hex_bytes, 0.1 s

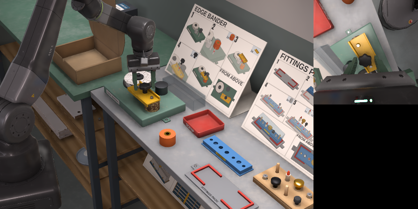R -64 987 1609, 0 100 0, -99 0 -17, 52. Base. Camera 1095, -1 55 83, 100 2 0

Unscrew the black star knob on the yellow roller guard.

8017F48017F1805806BA4800800800
